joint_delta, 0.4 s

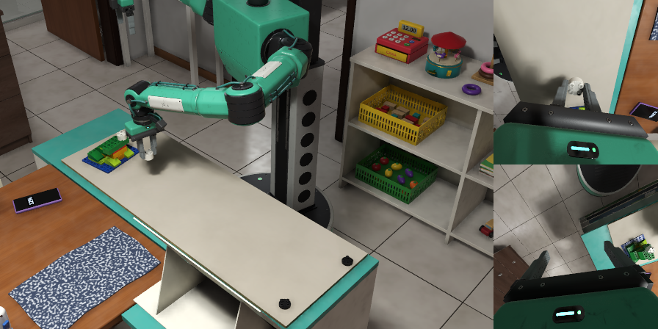R joints 110 77 -82 125 -69 110 -128, 404 -373 324, -1 0 -100, 0 100 0, 110. L joints 100 39 -106 105 95 -79 -22, 569 172 132, 0 1 -100, 100 8 0, 30. Torso joints 564. Base. Camera 1081 1679 1224, -40 -70 -59, -86 51 -1

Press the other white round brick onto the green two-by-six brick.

R499502499502499498500500 L483334518345528497640470 T501 B500500500
